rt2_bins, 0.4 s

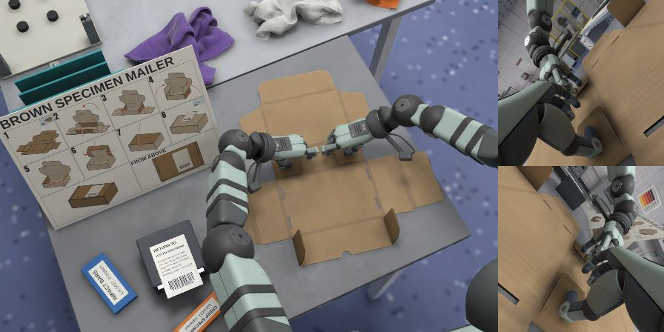R 591 -55 13, 4 30 -95, 8 95 30, 21, tips 15 16 90, 13 64 91, 5 37 62, -8 34 56. L 596 30 13, -1 -31 -95, 2 95 -31, 22, tips 14 -15 90, 13 -63 92, 5 -37 62, -8 -34 55. Base. Camera 78 274 1287, 39 -9 -92, -27 -96 -2

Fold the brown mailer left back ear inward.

0 116 119 179 121 119 124 205 126 132 127 128 124 128 128 128 128 128 128 128 121 153 175 141 127 129 180 128 129 128 128 128 128 128 128 128 128 128 128 128 128 128
